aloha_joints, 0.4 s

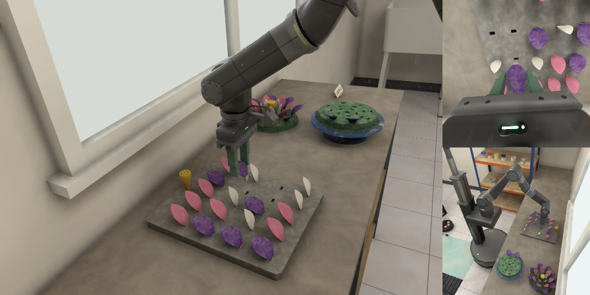R joints -3 50 73 0 56 5, 635 -35 97, 0 0 -100, 3 100 0, 43. Torso joints 469. Base. Camera 302 566 547, 46 -73 -50, -87 -49 -8
[-0.051, 0.876, 1.283, 0.001, 0.981, 0.083, 0.39, 0.469, 0.000, 0.000, 0.000]

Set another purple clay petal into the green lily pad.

[0.071, 0.752, 1.265, 0.001, 1.103, -0.125, 0.33, 0.469, 0.000, 0.000, 0.000]
